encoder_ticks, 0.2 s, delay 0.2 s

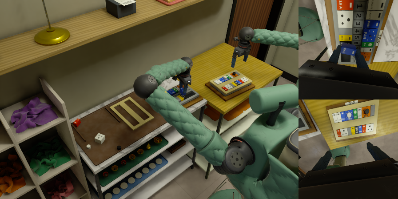R joints 149 66 -120 124 -58 99 -126, 539 -348 1104, 0 0 -100, 0 -100 0, 110. L joints 127 25 -119 109 -61 71 148, 681 3 949, 0 0 -100, 98 -21 0, 44. Torso joints 469. Base. Camera -345 1020 2130, 61 -44 -67, -58 -81 0
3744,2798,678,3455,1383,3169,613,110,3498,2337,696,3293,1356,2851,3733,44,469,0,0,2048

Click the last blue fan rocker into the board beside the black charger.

3744,2797,678,3455,1383,3169,613,110,3507,2308,683,3296,1374,2824,3882,34,469,0,0,2048
